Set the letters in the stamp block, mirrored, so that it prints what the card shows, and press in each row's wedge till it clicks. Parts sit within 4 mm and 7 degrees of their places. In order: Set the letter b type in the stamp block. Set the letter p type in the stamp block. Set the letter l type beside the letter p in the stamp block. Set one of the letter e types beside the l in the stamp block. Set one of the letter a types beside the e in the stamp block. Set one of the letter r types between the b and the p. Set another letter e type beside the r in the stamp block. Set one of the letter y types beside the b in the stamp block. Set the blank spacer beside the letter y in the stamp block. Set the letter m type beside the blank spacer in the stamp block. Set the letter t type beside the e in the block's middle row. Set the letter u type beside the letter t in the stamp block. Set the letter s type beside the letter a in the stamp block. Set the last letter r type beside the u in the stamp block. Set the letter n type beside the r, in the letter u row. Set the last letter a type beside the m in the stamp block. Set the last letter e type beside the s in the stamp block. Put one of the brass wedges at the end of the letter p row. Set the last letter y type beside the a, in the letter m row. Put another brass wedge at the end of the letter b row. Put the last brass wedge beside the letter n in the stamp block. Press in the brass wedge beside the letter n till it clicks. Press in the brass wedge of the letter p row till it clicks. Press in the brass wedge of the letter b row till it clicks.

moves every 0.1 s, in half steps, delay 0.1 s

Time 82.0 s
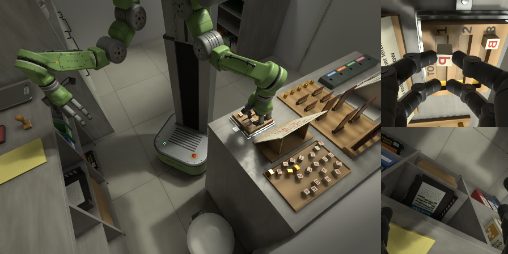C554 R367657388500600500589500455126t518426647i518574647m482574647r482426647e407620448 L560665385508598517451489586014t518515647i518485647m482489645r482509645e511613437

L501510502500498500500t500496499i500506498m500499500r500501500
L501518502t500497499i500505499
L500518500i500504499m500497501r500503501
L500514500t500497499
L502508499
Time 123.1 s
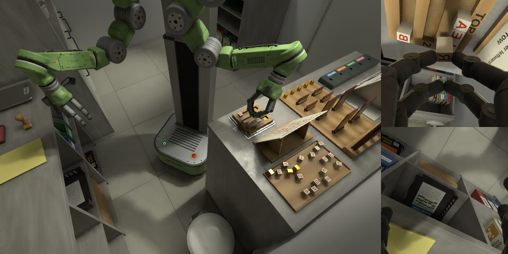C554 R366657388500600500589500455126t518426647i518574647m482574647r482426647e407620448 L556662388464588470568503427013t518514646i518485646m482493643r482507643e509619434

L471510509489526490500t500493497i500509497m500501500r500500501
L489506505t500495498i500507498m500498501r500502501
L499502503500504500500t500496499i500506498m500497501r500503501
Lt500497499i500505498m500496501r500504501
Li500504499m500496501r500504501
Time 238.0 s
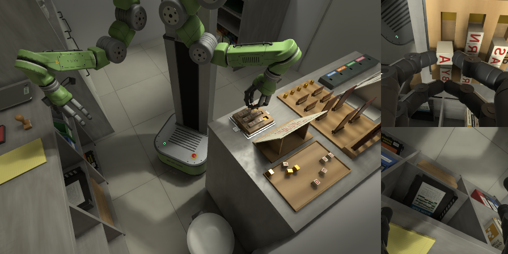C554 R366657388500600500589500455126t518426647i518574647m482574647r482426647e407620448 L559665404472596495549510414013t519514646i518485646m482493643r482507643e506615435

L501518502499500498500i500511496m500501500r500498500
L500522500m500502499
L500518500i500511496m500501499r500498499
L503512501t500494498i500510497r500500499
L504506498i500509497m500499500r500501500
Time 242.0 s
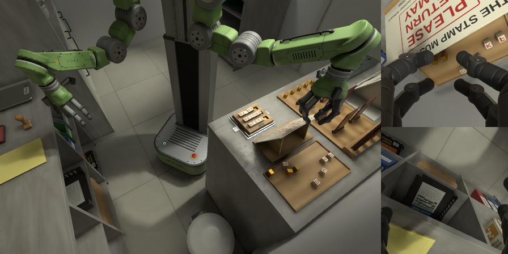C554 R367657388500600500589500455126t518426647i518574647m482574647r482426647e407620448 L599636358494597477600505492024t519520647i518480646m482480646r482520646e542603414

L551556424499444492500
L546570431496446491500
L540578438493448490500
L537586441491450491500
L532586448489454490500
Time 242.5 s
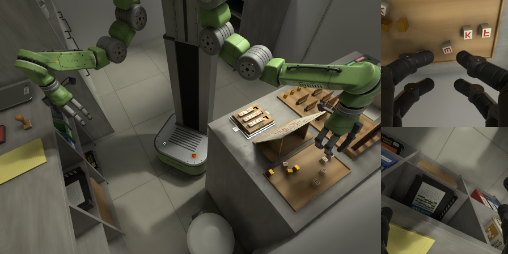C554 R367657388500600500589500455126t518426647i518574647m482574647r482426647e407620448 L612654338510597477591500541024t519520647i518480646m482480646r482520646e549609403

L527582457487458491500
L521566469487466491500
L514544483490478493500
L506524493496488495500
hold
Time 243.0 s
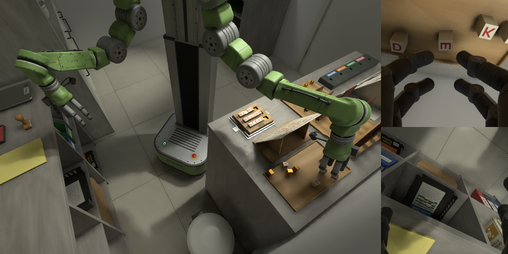C554 R367657388500600500589500455126t518426647i518574647m482574647r482426647e407620448 L618671328523594474574500567024t519520647i518480646m482480646r482520646e549615398

hold
hold
L499500503
L499502503
L500508504497502499500
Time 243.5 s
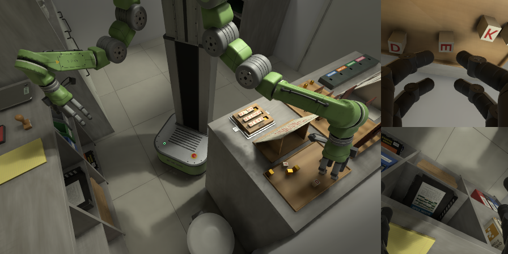C554 R367657388500600500589500455126t518426647i518574647m482574647r482426647e407620448 L618672328524594474573500568024t519520647i518480646m482480646r482520646e549616398

L501516506497504499500
L500518504
L499514503
L499508503
L499504503t500497500i500502500m500502500r500498500
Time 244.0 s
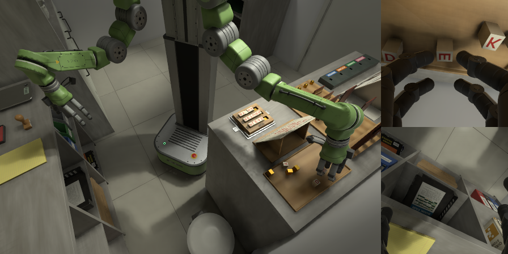C554 R367657388500600500589500455126t518426647i518574647m482574647r482426647e407620448 L618676328524593473575500567024t519520647i518480646m482480646r482520646e548617399

Lt500494500i500504500m500505500r500495500
hold
Li500504500m500504500r500496500
Lt500495498i500506498m500506498r500494498
Lt500489495i500515494m500514494r500486494
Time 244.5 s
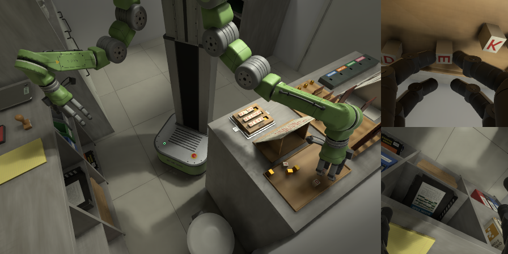C554 R367657388500600500589500455126t518426647i518574647m482574647r482426647e407620448 L618676328524593473575500567016t519515647i518483647m482485646r482515646e548617399

L499496503t500484492i500521490m500520490r500480490
L499484503t500486494i500520491m500514493r500486493
L499468503i500520492m500510496r500490496
L496440506500498500500
L492414512501494502500
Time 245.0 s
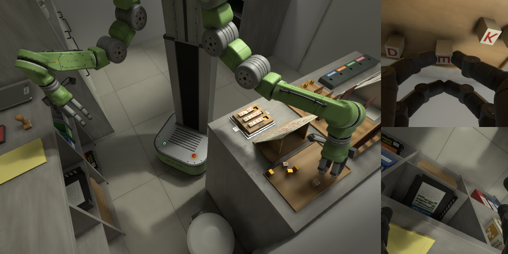C554 R367657388500600500589500455126t518426647i518574647m482574647r482426647e407620448 L618672328524593473574500567013t519513646i518485646m482494643r482506643e548617399

L485398529504488505500t500487495i500519493m500509496r500491496
L476396544505480506500t500488496i500516494m500507497r500493497
L467400559506472508500t500490496i500515494m500505498r500495498
L459410569509468509500t500492497i500512495m500502499r500497499
L455420580509462509500t500494498i500509497m500499500r500501500
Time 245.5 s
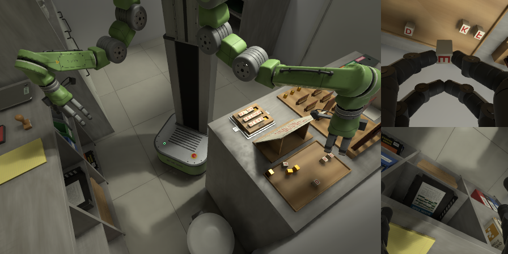C554 R367657388500600500589500455126t518426647i518574647m482574647r482426647e407620448 L612645339524595480562501579013t519514647i518485646m482494643r482506643e545610402

L451434586510456508500t500495498i500507498m500498501r500502501
L445450593510452507500t500496498i500505498m500497501r500504501
L442468594511450506500t500497499i500504499m500496502r500504502e458492539
L444498594511446504500i500503499e456514539
L446526590511446500500t500495499i500507498m500501500r500499500e452524544
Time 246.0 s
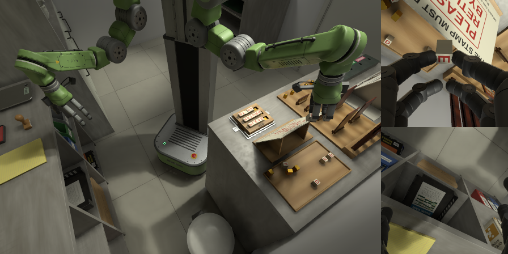C554 R367657388500600500589500455126t518426647i518574647m482574647r482426647e407620448 L598632363524597498523496597015t519514647i518484647m482490645r482510645e535604412

Re499498498 L448554585510446498500t500495498i500508497e446530551
L450572580509448496500i500506497m500501499r500499499
L453582576508450494500t500497498i500505498m500498500r500501500
L456586568507454490500t500497499i500504499m500497501r500503501
L459584560507458490500t500496498i500506498m500499500r500501500
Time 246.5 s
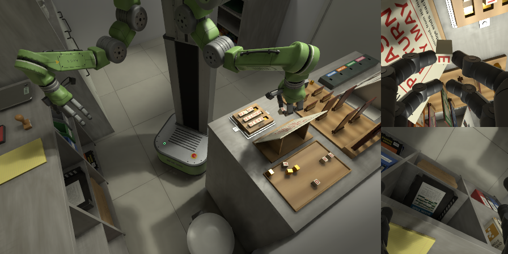C554 R367657388500600500589500455126t518426647i518574647m482574647r482426647e407620448 L585649384525595516475490596014t519514646i518484646m482490645r482510645e520613426

L465576553505464491500t500492497i500511496m500506498r500494498
L475554538503474492500t500490496i500515494m500510496r500490496
L487532524502484495500t500489496i500517494m500510496r500490496
L494514511t500490496i500515494m500506497r500494497
Lt500491497i500513496m500503499r500497499
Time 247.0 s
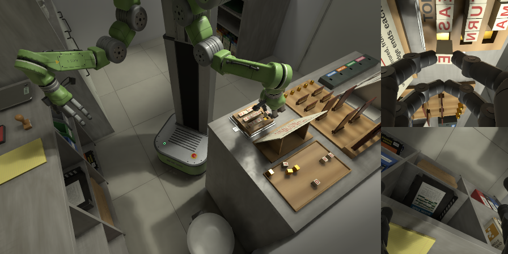C554 R366657388500600500589500455126t518426647i518574647m482574647r482426647e407620448 L578664395527593526451490586013t519514646i518485646m482494643r482506643e511618436

L501500502t500493498i500510497m500501500r500499500
Lt500494498i500508497m500499500r500501500
L501502502t500496499i500506498m500497501r500503501
L499510503t500497499i500505498m500496501r500504501
L499520503i500504499m500496502r500504502
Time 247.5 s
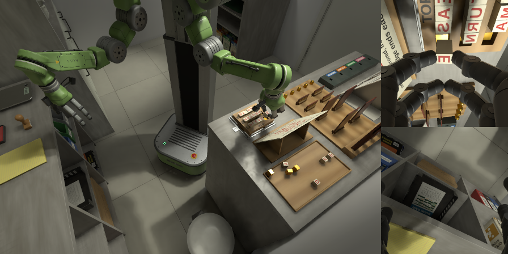C554 R367657388500600500589500455126t518426647i518574647m482574647r482426647e407620448 L578665395527593526451490587014t519514647i518484646m482492644r482508644e511619436

L501520502t500497499i500503499m500496501r500504501
L501516502t500498499m500497501r500503501
L500510500i500503499
L501504497497500499500i500504499
L501504502495500498500t500495498i500508497m500504499r500496499
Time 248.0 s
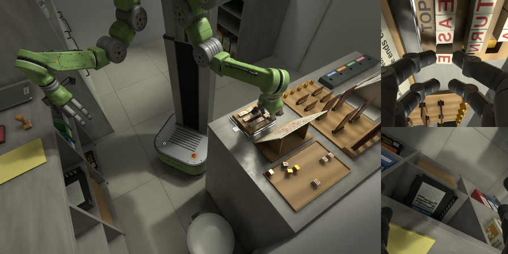C554 R367657388500600500589500455126t518426647i518574647m482574647r482426647e407620448 L577669395527593526451490587015t519515647i518484647m482487646r482513646e511620436

L499506507489500496500t500493497i500510496m500507497r500493497
L494508507488500492500t500492497i500511496m500507497r500493497
L491508504488500492500
L495508502m500502500r500498500
L499506503i500510497m500501500r500499500
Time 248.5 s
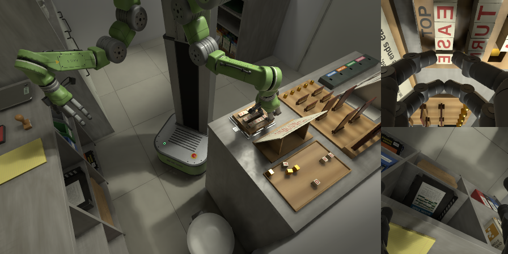C554 R366657388500600500589500455126t518426647i518574647m482574647r482426647e407620448 L576671395531593518451500587013t519514647i518485646m482493643r482507643e506621441

Lt500493498i500509497
Lt500495498i500508497m500499500r500501500
Lt500496499i500507498m500498501r500502501
Lt500497499i500505498m500497501r500503501
Lt500498499i500504499
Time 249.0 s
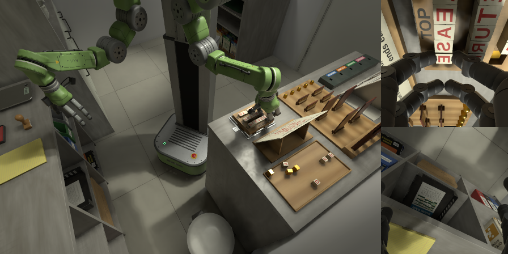C554 R367657388500600500589500455126t518426647i518574647m482574647r482426647e407620448 L576672395531593518451500587014t519514647i518484646m482492644r482508644e506621442

Lt500499500i500501500m500501500r500500499
Lt500501500i500500499m500501499r500499499
Li500499500m500500499r500500499
Lt500502500i500499500m500498500r500502501
Lt500503500i500498500m500497500r500503500
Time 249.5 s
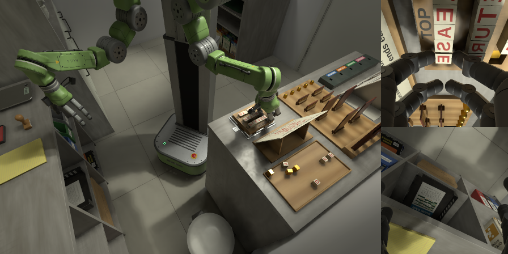C554 R367657388500600500589500455126t518426647i518574647m482574647r482426647e407620448 L576672395531593518451500587016t519515647i518482647m482491644r482509644e506621442

Lt500505500i500497499m500497500r500503500
Lt500505500i500498500
Lt500506500i500499500
Li500501500
L501498502t500505501i500501500m500498500r500502500
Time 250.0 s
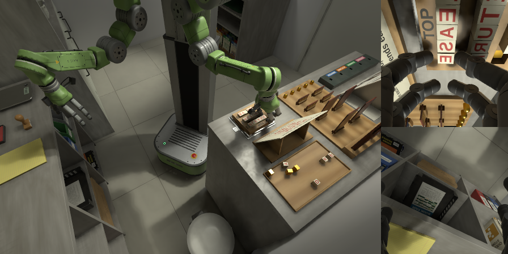C554 R367657388500600500589500455126t518426647i518574647m482574647r482426647e407620448 L576672395531593518451500587023t519518646i518480646m482488644r482512644e506621441

L501488502
L501472502t500505501
L505448496502502499500t500503501
L513426485504502498500t500499500m500497501r500503501
L526416471510504498500t500497500m500496502r500504502e543480454
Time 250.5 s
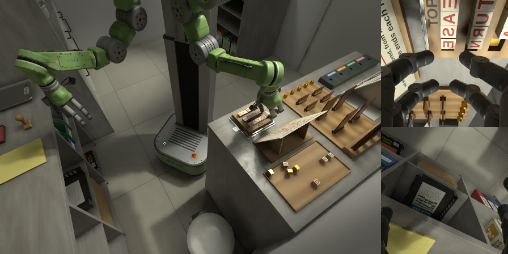C554 R366657388500600500589500455126t518426647i518574647m482574647r482426647e407620448 L577664394532593518451500587027t519523647i518480646m482486644r482514644e507620441

L537414455516506497500m500495502r500505502e556478435
L543418439519508494500
L545424429519510489500
L540434423515512489500m500498501
L535442416510512493500r500501501
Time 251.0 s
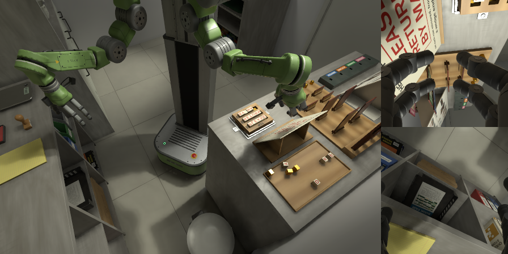C554 R367657388500600500589500455126t518426647i518574647m482574647r482426647e407620448 L587642379539587530457489590024t519520647i518480646m482481646r482519646e521612423

L530458412500510504500
L527476409490510516500
L526504407487508519500
L522530409490504516500
L519556415493500510500
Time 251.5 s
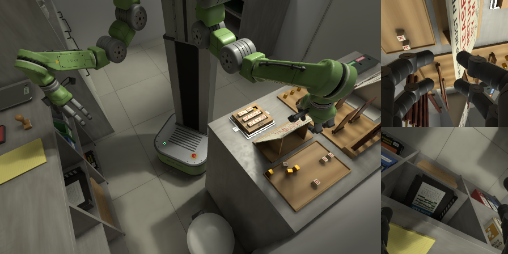C554 R367657388500600500589500455126t518426647i518574647m482574647r482426647e407620448 L595636354533591525466487593024t519520647i518480646m482480647r482520647e533602402

L512576424497498503500
L503592439496496495500
Re499498498 L494600457492494488500e492552482
L487598477490492483500
L482586490488494483500
